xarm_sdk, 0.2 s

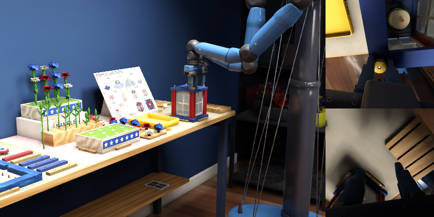R 323 -462 1008, 4 -4 -100, -100 -5 -4, 55. L 448 -210 1036, 0 0 -100, -93 -36 0, 22. Base. Camera 1296 2062 1425, -28 -94 -21, -96 28 0
right.set_servo_cartesian([322.7, -461.7, 1008.2, -177.6, -2.6, -87.2])
right.set_gripper_position(500)
left.set_servo_cartesian([448.2, -209.6, 1036.0, 179.9, 0.0, -68.9])
left.set_gripper_position(201)
base.move(0.0, 0.0, 0.0)

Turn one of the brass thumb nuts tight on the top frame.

right.set_servo_cartesian([322.8, -461.8, 1008.1, -177.7, -2.8, -87.1])
left.set_servo_cartesian([448.3, -209.9, 1035.9, 179.9, 0.0, -97.5])
left.set_gripper_position(0)
